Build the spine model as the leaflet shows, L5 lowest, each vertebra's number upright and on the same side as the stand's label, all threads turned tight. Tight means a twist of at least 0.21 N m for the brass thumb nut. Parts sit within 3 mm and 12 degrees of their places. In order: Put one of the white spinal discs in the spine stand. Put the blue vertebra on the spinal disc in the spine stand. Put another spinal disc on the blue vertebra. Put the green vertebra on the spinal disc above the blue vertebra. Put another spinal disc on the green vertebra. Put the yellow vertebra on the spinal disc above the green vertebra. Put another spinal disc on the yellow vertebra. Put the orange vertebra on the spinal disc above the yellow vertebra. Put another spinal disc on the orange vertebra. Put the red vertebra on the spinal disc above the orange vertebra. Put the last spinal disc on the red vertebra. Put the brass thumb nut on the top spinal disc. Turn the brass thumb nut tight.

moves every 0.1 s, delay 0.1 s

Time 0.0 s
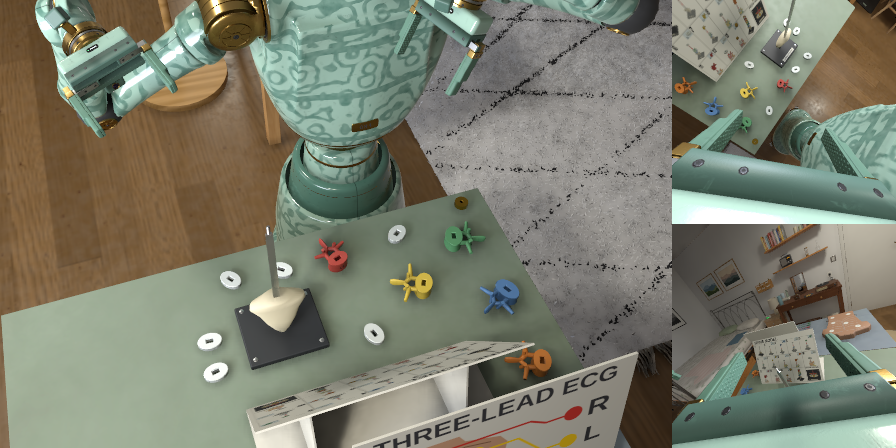C553 R427684438559513421420517443110e385744505 L535703481463590477435492575110e619686501

hold
B501499496
B503495485
R499500500 B505490470
B507484456
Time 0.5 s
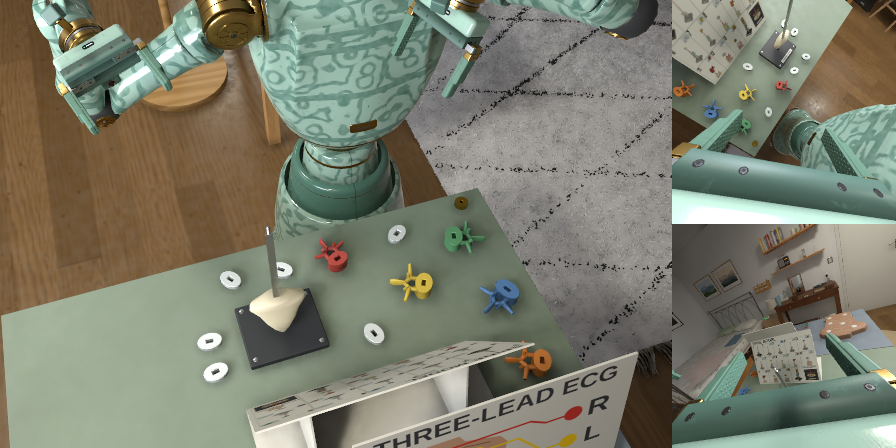C553 R421683440556513418417517447110e382744508 L530703478462590479438492578110e615686495

B509480444
B511477434
L500499501 B512475428
B512474426
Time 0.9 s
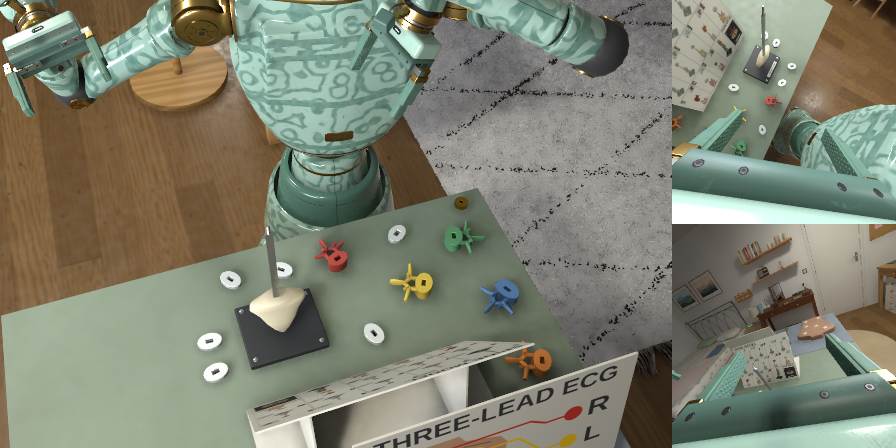C553 R396683448542513410410517460110e371744519 L510703468459590485451492587110e600686476

B512474426
B511475430
B510478437
B509482448
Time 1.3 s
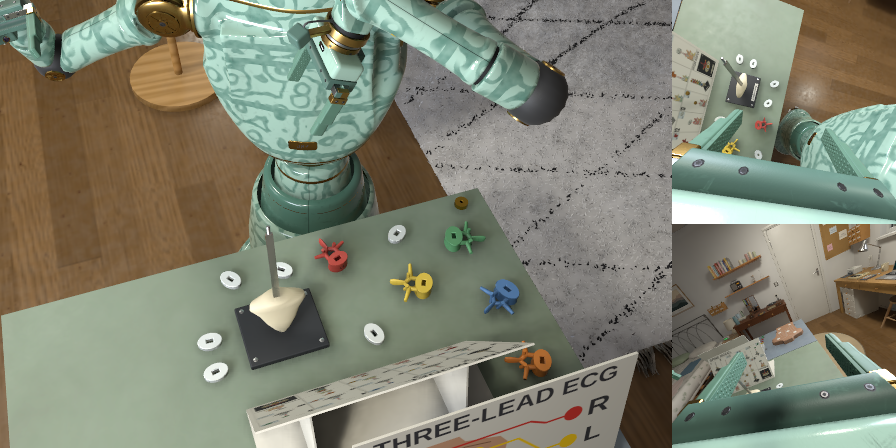C553 R364684467521513403403518482110e354744545 L480703460457590495472492596110e565686444

B507487461
B504492477
hold
hold
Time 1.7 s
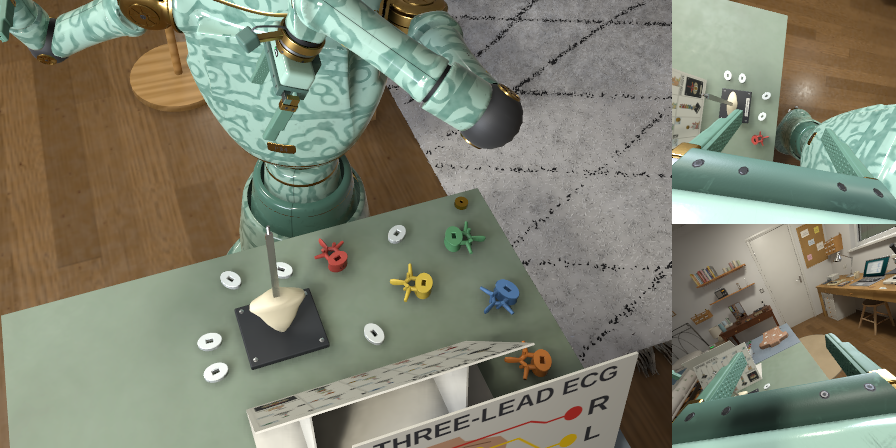C553 R354684475513513402402518489110e351744553 L469703460457590498480492598110e553686437

hold
hold
hold
hold
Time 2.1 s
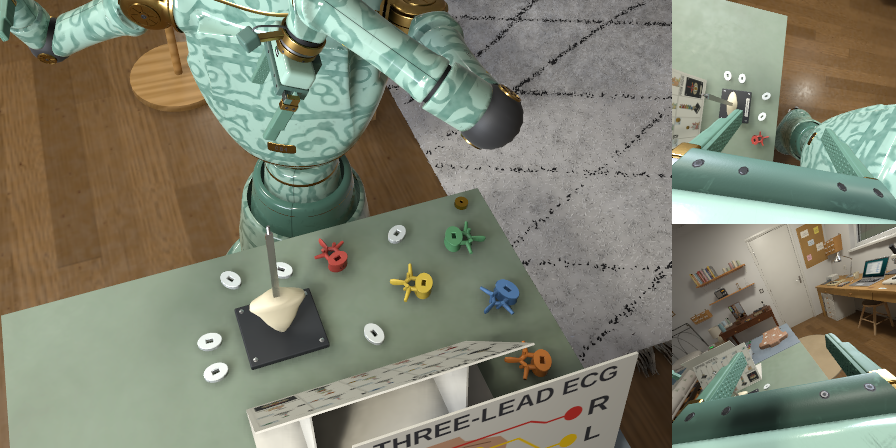C553 R354684474513513402402518489110e351744553 L469703459457590498479492598110e553686437

hold
R500499501 L500499501
R500494501e500494502 L500494501e503492503
R501487502e500487504 L501487501e505482507
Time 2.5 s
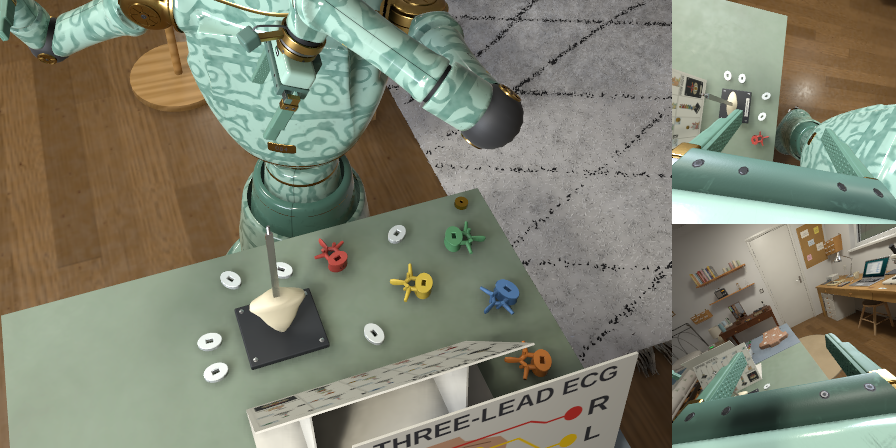C553 R355683474513513402402518489110e351744553 L470703460457590498479492598110e553686437

R501479503e500479506 L501479502499500500500e507474510
R501474502499500500500e499474506 L501474502e506470510
R500471501e497471505 L500471501e505469510
R500475500e498474505 L500476500e504474509
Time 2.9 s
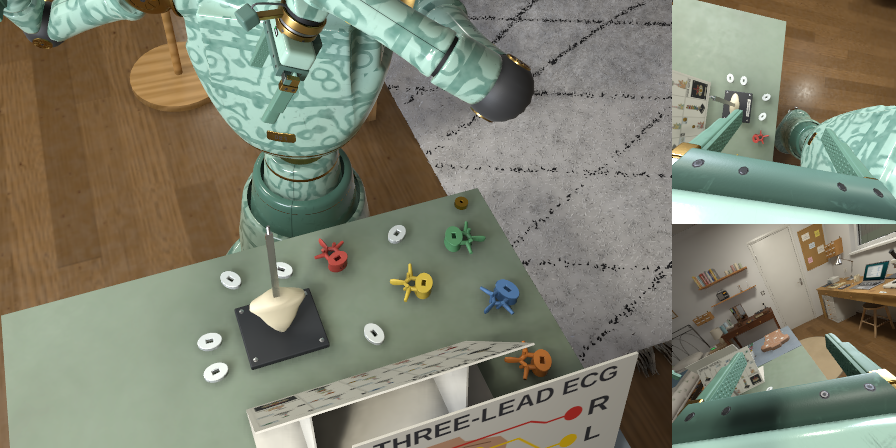C553 R355672475514512402402517489110e350733556 L470692460457590498480493598110e556672442

R500478500e499476505 L500478500e504477508
R500480501e500478504 L501480500e503478507
R500480501e500478503 L501480500e503479507
R500480500e500478503 L500480500e503479506
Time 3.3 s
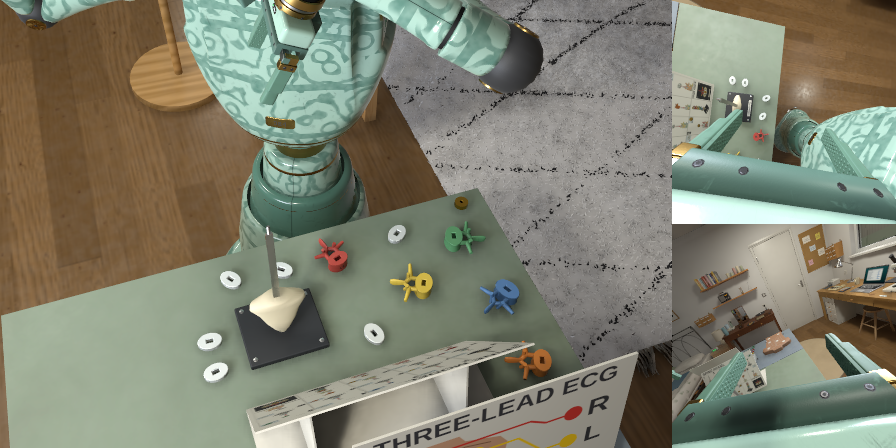C553 R355665475514512402402517489110e350725557 L470684460457590498480493598110e557665444

R500480499e500478503 L500480500e503478506
R500481500e500479503 L500481500e503479506
R500481500e500479503 L500482499e503480506
R500483500501500500500e501480503 L500483499e503481505
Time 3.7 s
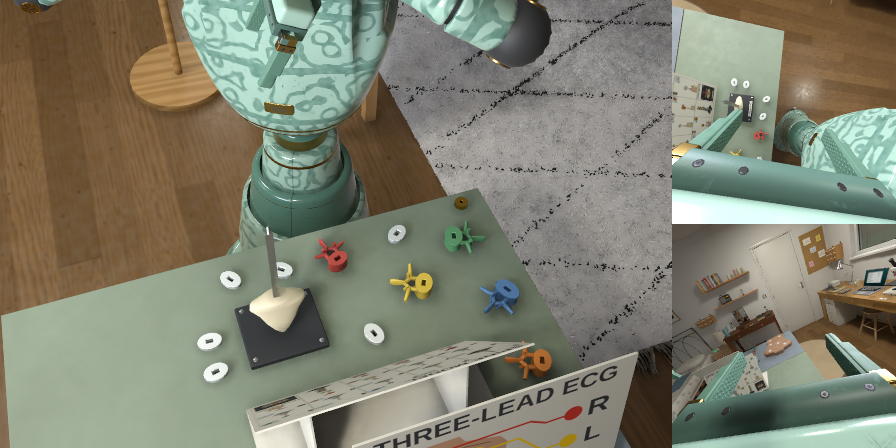C553 R355655475514512402402517489110e350714559 L470675460457590498480493598110e558654447

R501487499e504483504 L500487499e503482505
Re503492503 Le503490503
R500499500
L500500499501500500500
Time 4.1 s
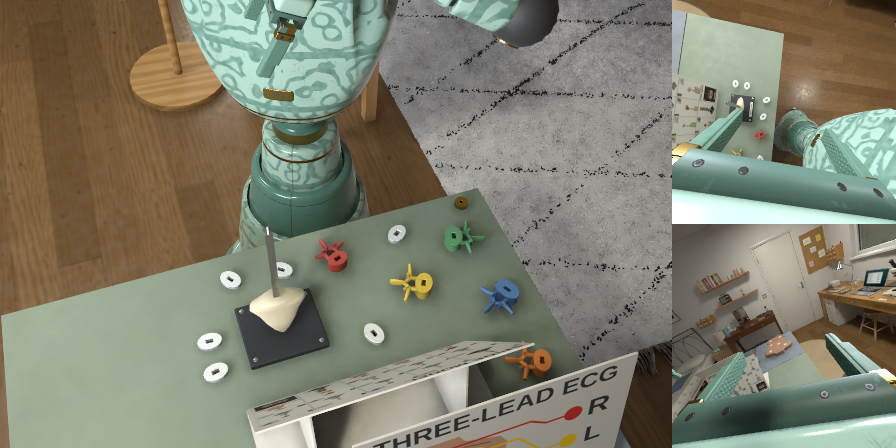C553 R355653475514513402402518489110e351710560 L470672460457590498480493598110e559649448

hold
hold
L501499502
R502499499
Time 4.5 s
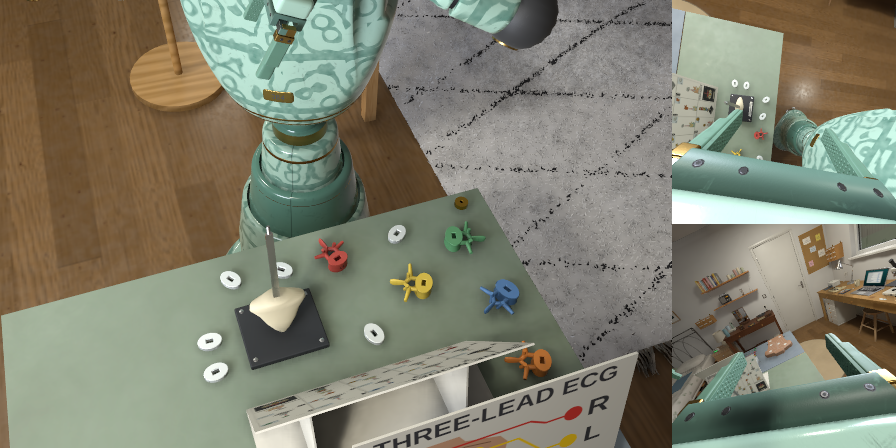C553 R355652475514513402402518489110e351710560 L470672460457590498480492598110e559649448

R506500496499497502500
R512501492497493503500
R518501488495490504500e501502498
R524501485492487505500e502503498
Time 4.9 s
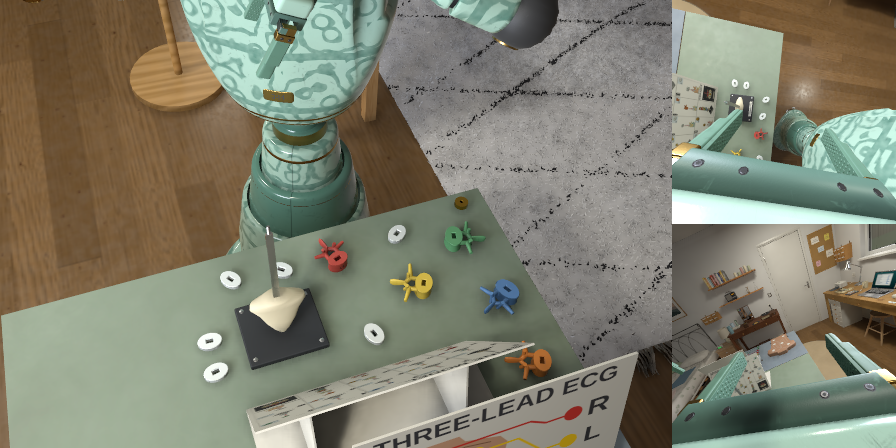C553 R359653471521510403403513480110e351710559 L470672460457590498480492598110e559649448

R530501483489484505500e503505496
R534500481486482504500e503508493
R536499481484482502500e503507492
R536498481482484498500e505510492
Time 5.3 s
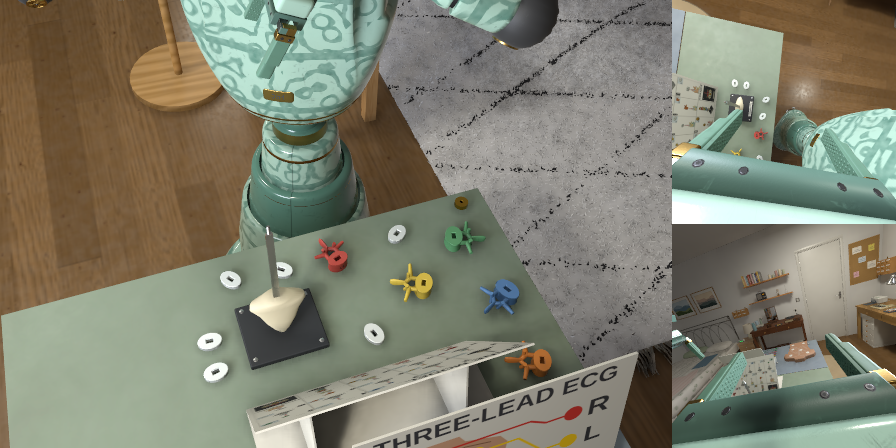C553 R373653463544495410410501456110e351713557 L470672460457590498480492598110e559649448

R533498481480487494500e506511491
R528498480480490490500e506512491
R521502477482495487500e507512490
R514509472486502484500e508513490
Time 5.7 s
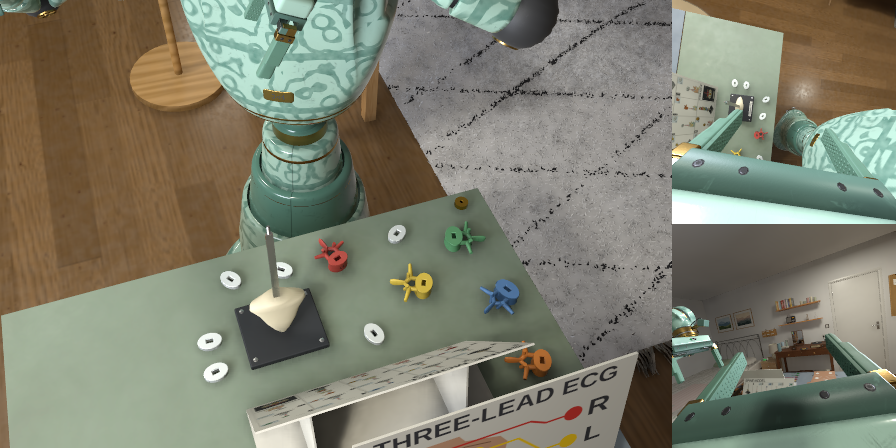C553 R385653454554466423417498444110e354717553 L470671460457590498480492598110e559649448

R508520467492507482500e509513490
R505534463499512482500e509513491
R504550460508516485500
R508568459517517489500e509511492
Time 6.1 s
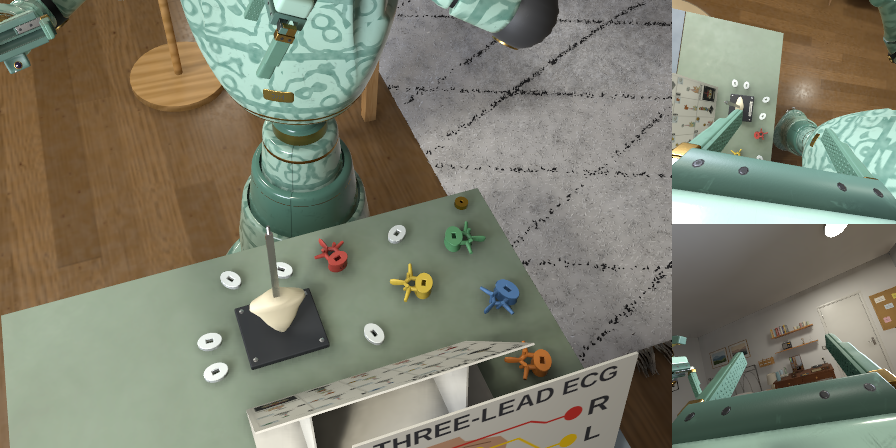C553 R387667439531454417411516457110e357722548 L470672460457590498480492598110e559649448

R515583464523516494500e509510492
R524598472530513501500e508508493
R531605484534509506500e506506494
R538608498537504511500e505505494
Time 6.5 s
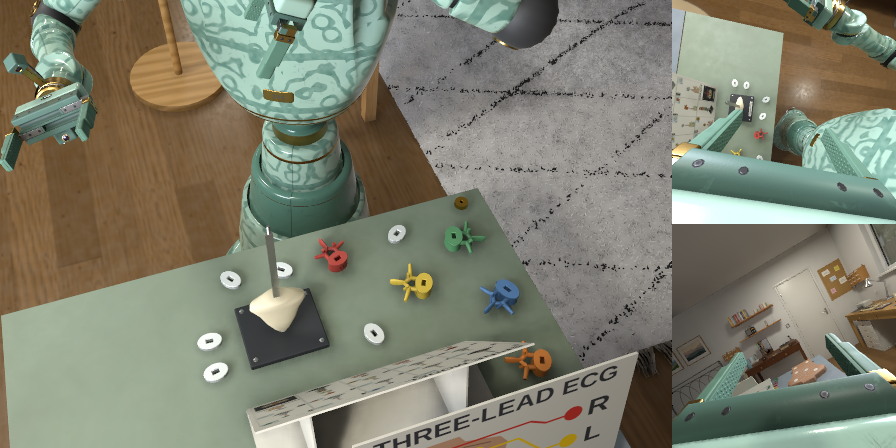C553 R396705427513489401406529484110e362727546 L470672459457590498480492598110e559649448

R543605512537499515500e504505494
R545596525535494516500e504504494
R542584534532490517500e503503495
R537571538528487516500e502502495
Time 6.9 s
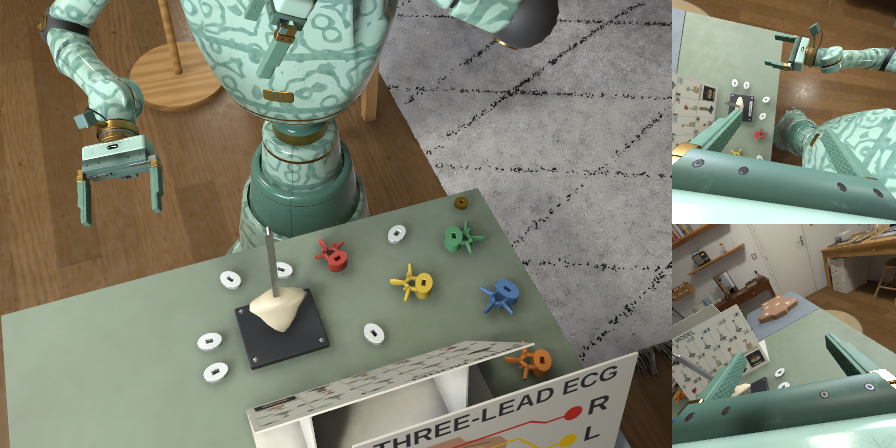C553 R414745435515540409401513489110e365730544 L470672459457590498480492598110e559649448

R531558538524487514500e502502495
R525546535519488511500e502501496
R519532528514490509500e501501496
R512519519509493506500e501501497
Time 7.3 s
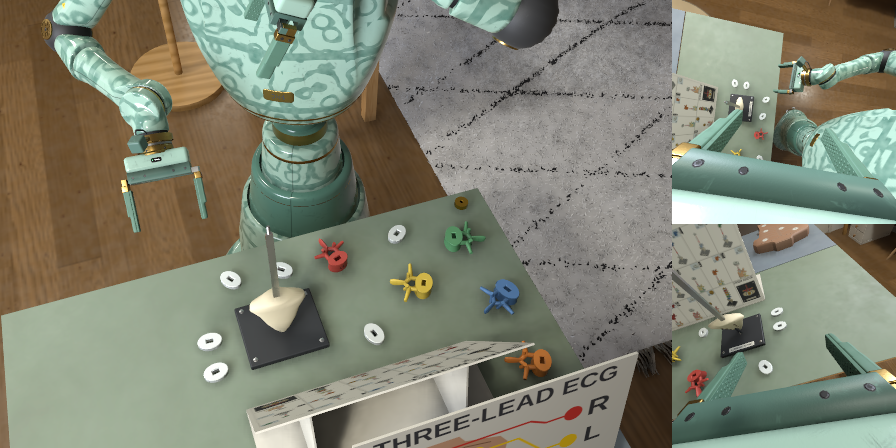C553 R426766450520566427403501474110e366731543 L470672460457590498480492598110e559649448

R506509510505496502500
R502503504
R500500501501500500500
hold
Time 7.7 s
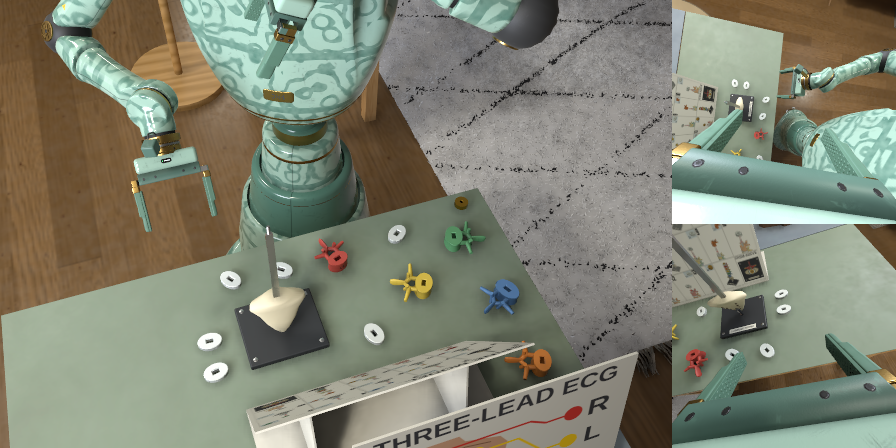C553 R427768452521569431404500471110e366731542 L470672460457590498480492598110e559649448

hold
R503503491500500500460 L506505495
R506507481 L513512489
R510511470 L522519483500499500500
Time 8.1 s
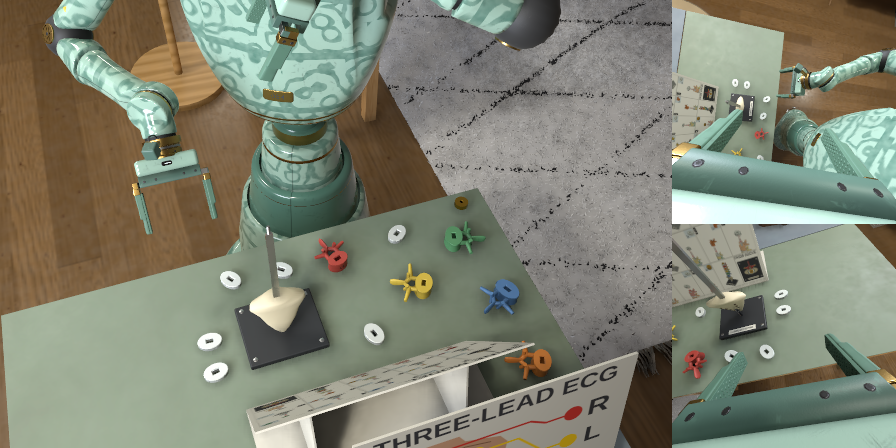C553 R428770449521570431404500471078e368732539 L472674457457590498480492598110e562651449

R512515462 L528524478499497501500
R514519456 L532529474499491504500
R515522452e529510464 L536533472499484506500
R515525451499500500500 L538535471498478507500
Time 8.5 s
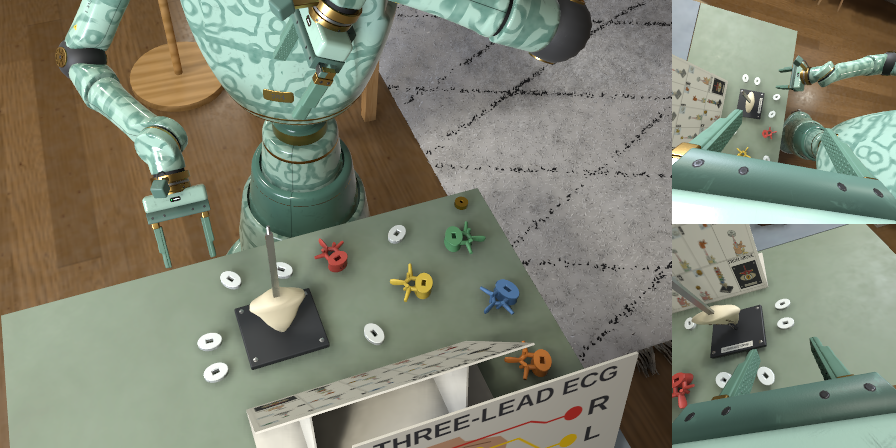C553 R433777433521570431404500471070e374735529 L483684448454588494471492595110e573659452

R514526453 L538535472498474508500
R512526460 L538536473497473507500
R509526468 L539536474496473506500
R506523478 L540537475495473504500
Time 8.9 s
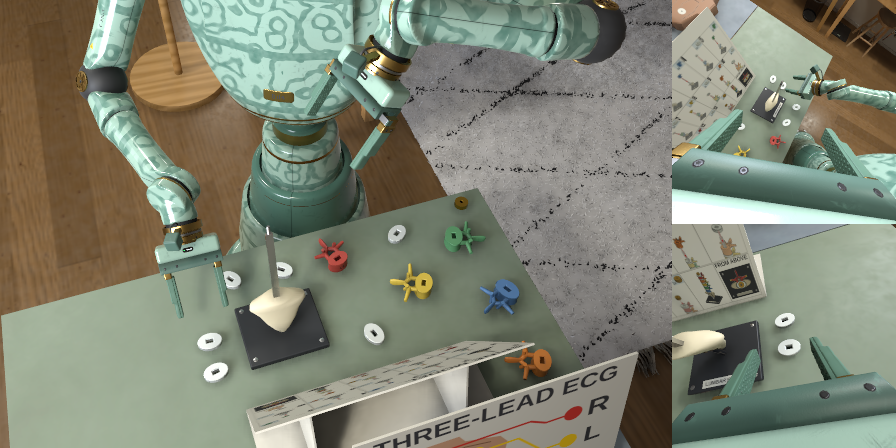C553 R439789413521569431404500471070e389737511 L501701435451582470436490576110e595672470

R504519486 L541537476495474503500
R502513493 L541538478495476501500
R500507497 L542539479495478499500
R500504499 L542540481494481497500
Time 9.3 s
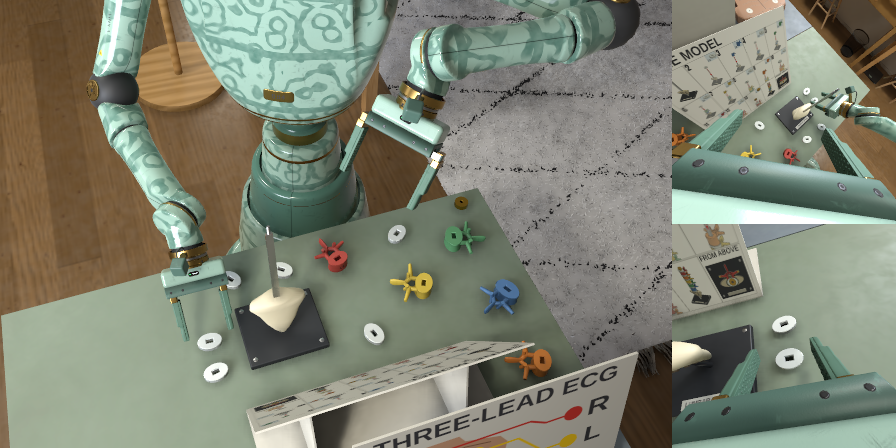C553 R440795409521569431404500471070e393736507 L518718425464578449413493550110e604677482

L542539483495483496500
R500501500 L538535487497488496500
L532530491498494497500
L524523494
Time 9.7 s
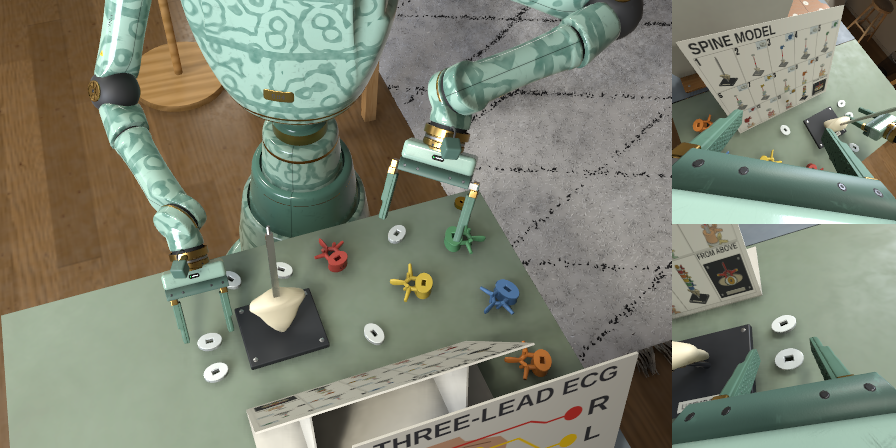C553 R440796409521569431404500471070e394736507 L532731419477577440406499534110e606678488

L518517497499499499500
L512511498
L508507499
hold
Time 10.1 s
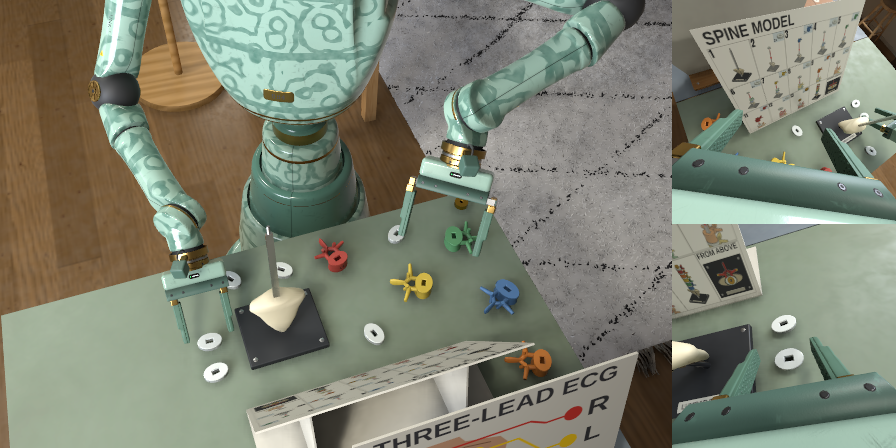C553 R440796409521569431404500471070e394736507 L539738418479576439406500533110e608677492

L501501500
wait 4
L499499501
hold
R499499501 L499499500
hold
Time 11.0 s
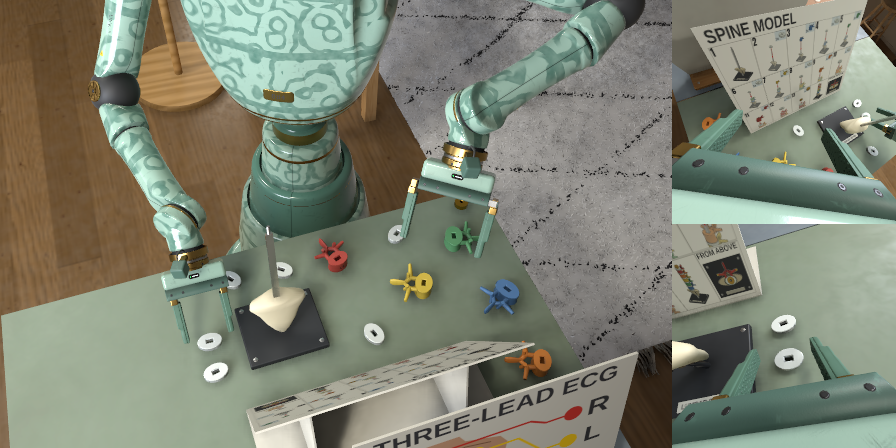C553 R440796409521569431404500471070e394736507 L539738418479576439406500533110e608678492

hold
hold
R500503500
R500507500500501500500
R500511500
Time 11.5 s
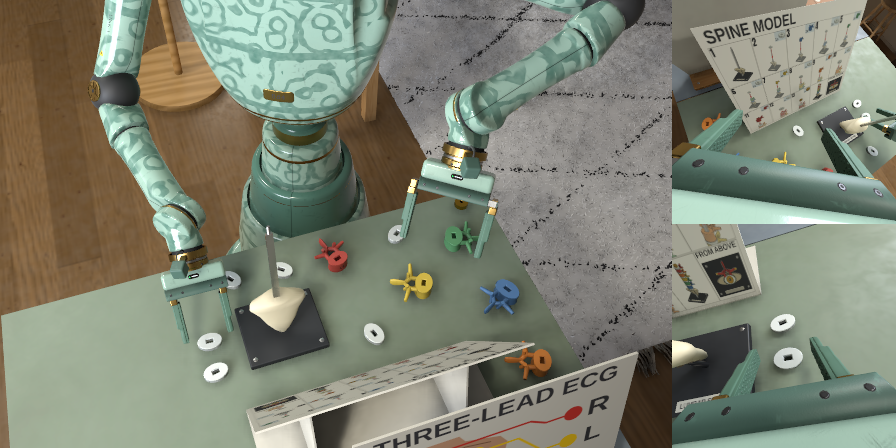C553 R440798409521569431404500471070e394737507 L539738418479576439406500533110e608678492

R499513501
R500512501
R500509501500500500490
R500506500
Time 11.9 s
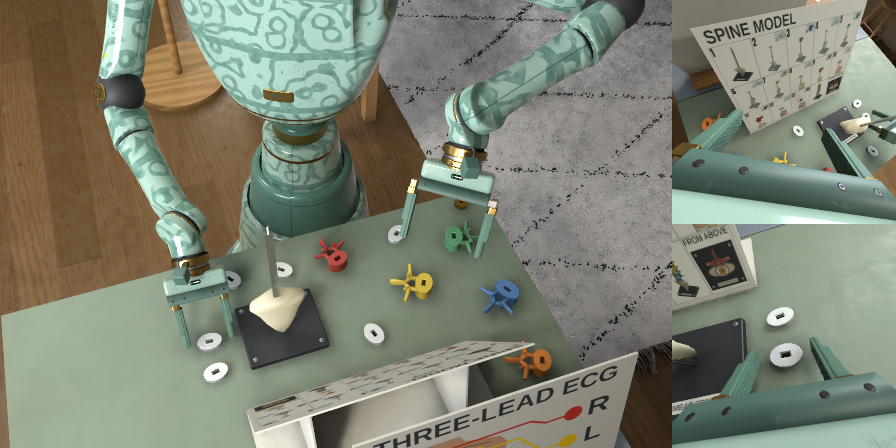C553 R440802409520569431404500472070e397737506 L539738418479576439406500533110e608678492

R500503500
R500501500
hold
hold
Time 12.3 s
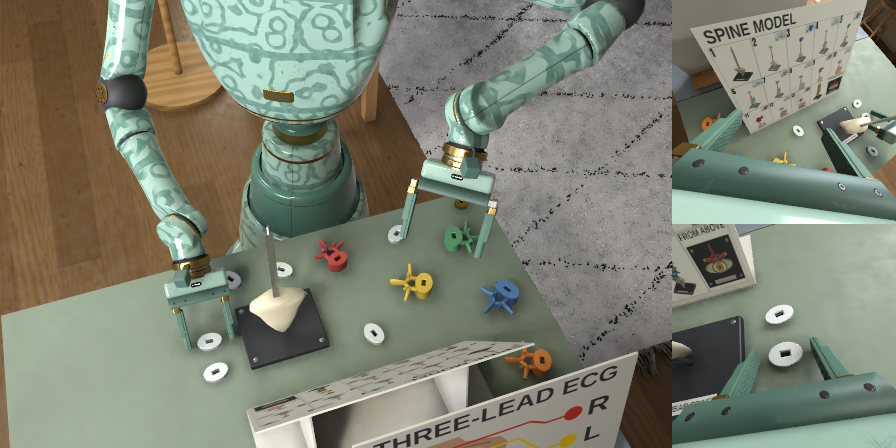C553 R440803409520569431404500472060e397737506 L539738418479576439406500533110e608678492

R500500501500500500460
R500500501500500500460
R500500500500500500490
R500496500500500500490
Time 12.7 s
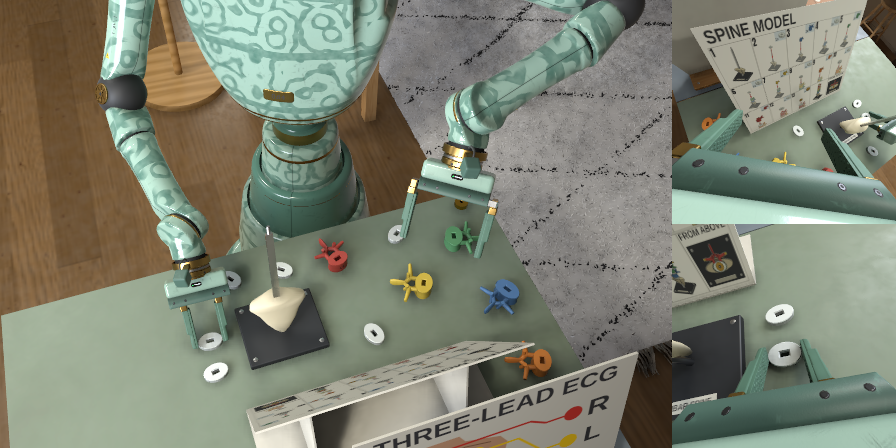C553 R440804409520569431404500472045e397737506 L539738418479576439406500533110e608678492

R500491500500500500490
R499486501e496502505
R500483501e495501505
R500486500
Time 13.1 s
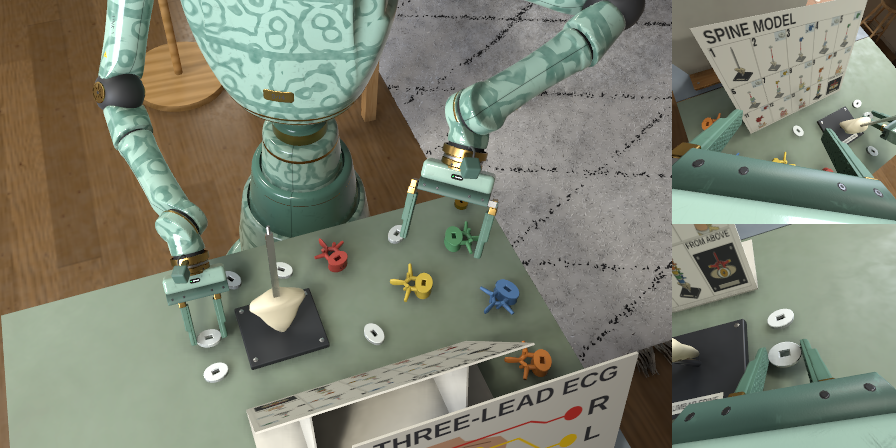C553 R440799410520569431404500472045e395737507 L539738418479576439406500533110e608678492

R500492499
hold
hold
hold
R500490500
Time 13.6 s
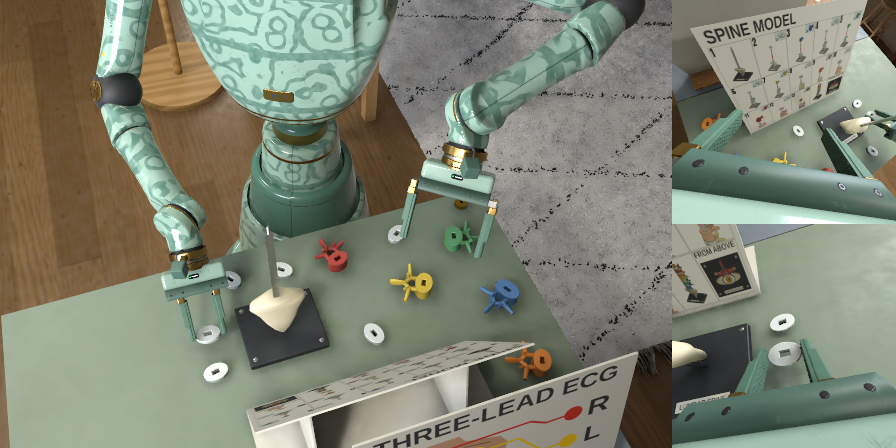C553 R440797409520569431404500472045e395737507 L539738418479576439406500533110e608678492

R501479501
R503467501
R507459501
R510451501
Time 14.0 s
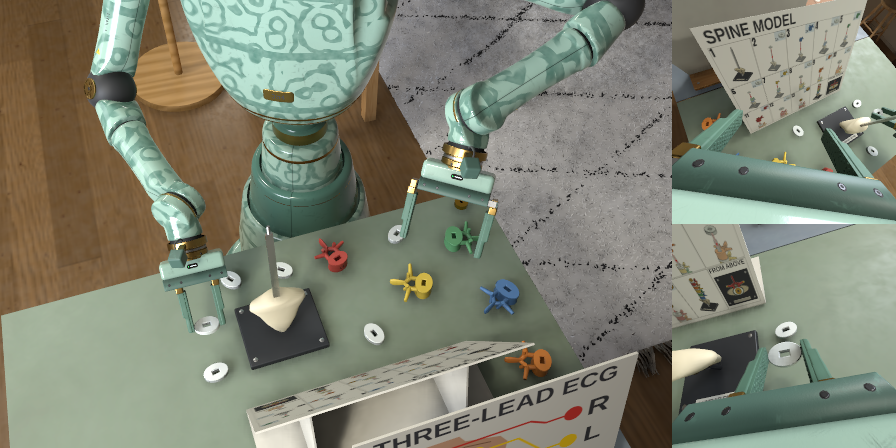C553 R441784409520569431404500472045e391736508 L539738418479576439406500533110e608678492

R514447501e499497495
R516445501500499500500e504497492
R518445501
R519445501
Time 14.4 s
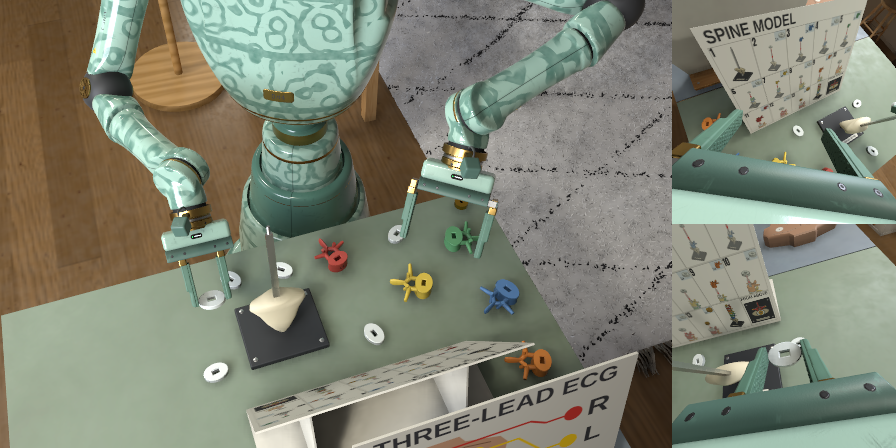C553 R446765410521569431404500471045e391735506 L539738418479576439406500533110e608678492

R519445500
R518444499500499500500
R518444499e518489477
R519445499e523488476
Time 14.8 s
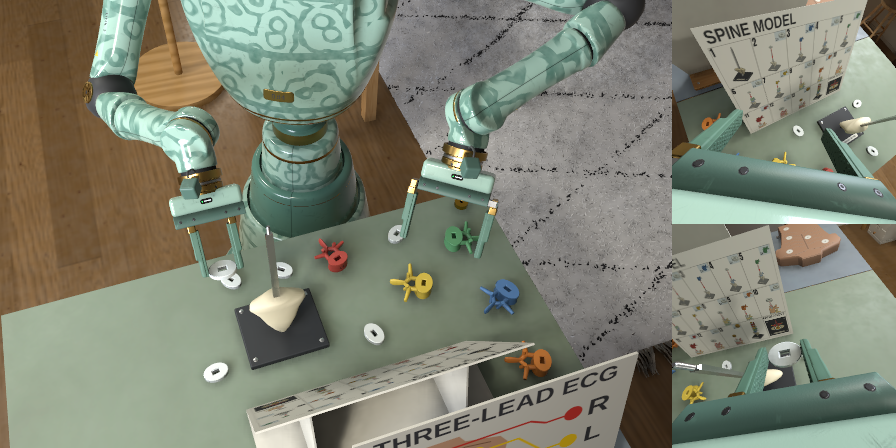C553 R454739410521569431404500470045e397730495 L539738418479576439406500533110e608678492

R521448500e525485475
R525459503e526486479
R528472506e526491486
R527486508e522496493
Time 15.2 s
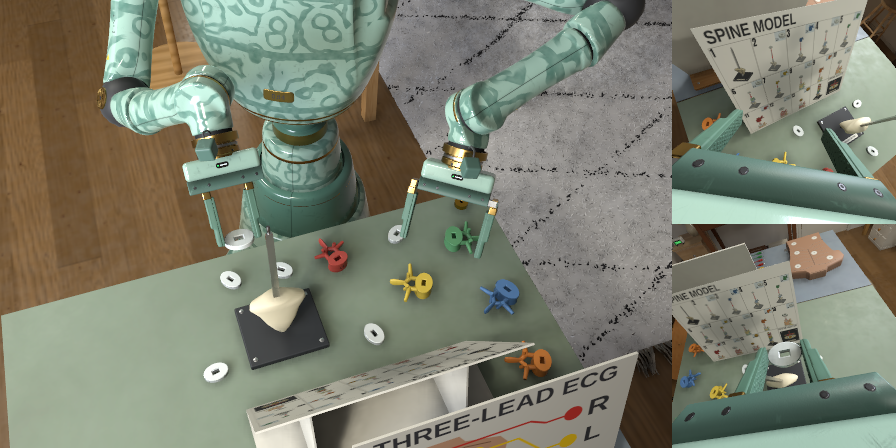C553 R463723410521569431404500470045e405726488 L539738418479576439406500533110e608678492

R522497508e516500498
R514502506e509502501
R507502503e505502501
R503501502
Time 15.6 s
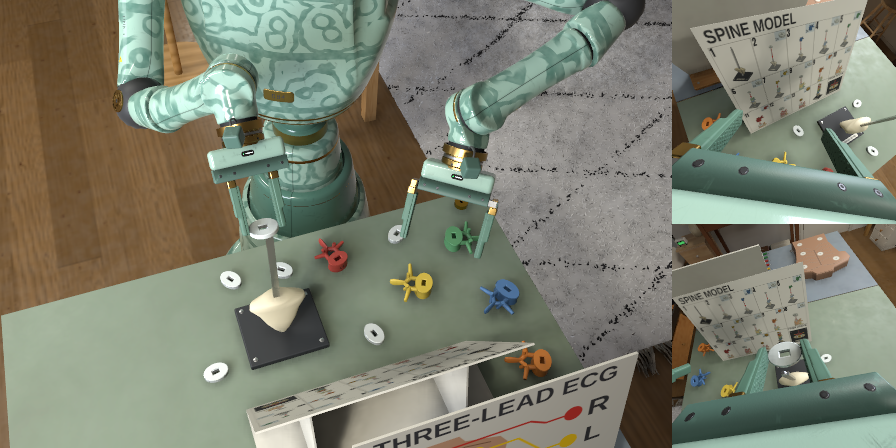C553 R471721413521569431404500471045e412725486 L539738418479576439406500533110e608678492

R502500501
R501500501
hold
R500500501
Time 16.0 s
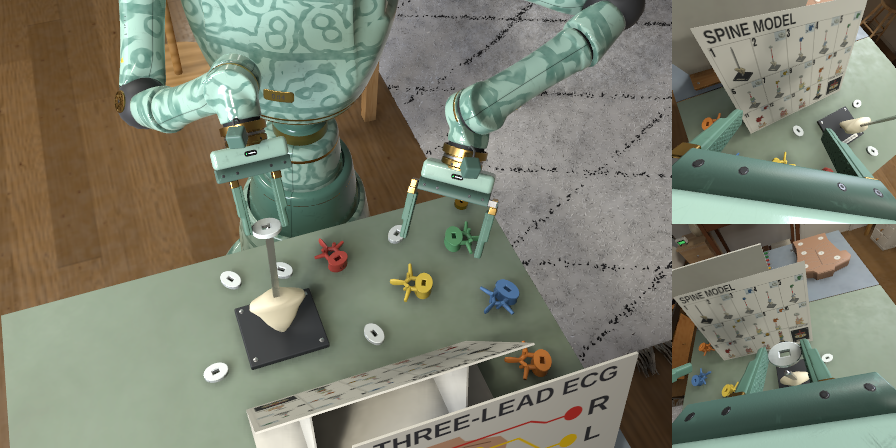C553 R472722413521569431404500471045e413725487 L539738418479576439406500533110e608678492

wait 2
R500500504
R500501507
R499502510
R499503510
